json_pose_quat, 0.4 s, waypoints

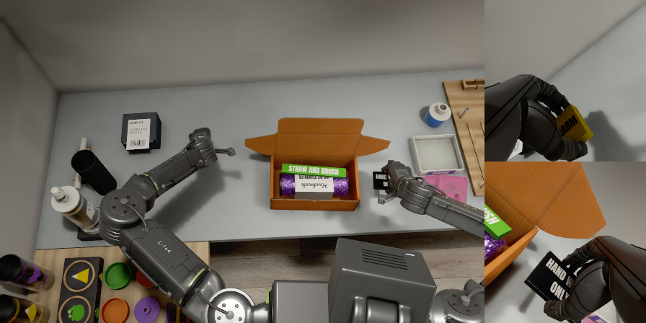R 490 -207 921, 8 4 -100, 100 4 8, 52, tips 13 11 104, 17 78 107, 4 73 105, -10 73 102, -23 74 92. L 587 329 941, 4 1 -100, -97 -23 -4, 40, tips 13 -8 104, 18 -62 105, 4 -61 105, -11 -61 102, -23 -57 92. Base. Camera -1 148 2113, 42 6 -91, 4 -100 -5
{"right": {"position": [0.490, -0.207, 0.921], "rotation": [0.017, 0.693, 0.720, 0.042], "gripper": 0.052, "thumb": [0.013, 0.011, 0.104], "index": [0.017, 0.078, 0.107], "middle": [0.004, 0.073, 0.105], "ring": [-0.010, 0.073, 0.102], "little": [-0.023, 0.074, 0.092]}, "left": {"position": [0.587, 0.329, 0.941], "rotation": [0.015, -0.783, 0.621, -0.012], "gripper": 0.040, "thumb": [0.013, -0.008, 0.104], "index": [0.018, -0.062, 0.105], "middle": [0.004, -0.061, 0.105], "ring": [-0.011, -0.061, 0.102], "little": [-0.023, -0.057, 0.092]}, "base": [0.000, 0.000, 0.000]}

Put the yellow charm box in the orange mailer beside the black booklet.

{"right": {"position": [0.489, -0.062, 0.916], "rotation": [0.038, 0.671, 0.733, 0.107], "gripper": 0.037, "thumb": [0.013, 0.021, 0.103], "index": [0.017, 0.079, 0.106], "middle": [0.003, 0.065, 0.104], "ring": [-0.010, 0.072, 0.102]}, "left": {"position": [0.508, 0.300, 0.942], "rotation": [0.033, -0.722, 0.690, -0.031], "gripper": 0.026, "thumb": [0.013, -0.023, 0.103], "index": [0.018, -0.055, 0.104], "middle": [0.003, -0.055, 0.104], "ring": [-0.010, -0.060, 0.102]}}
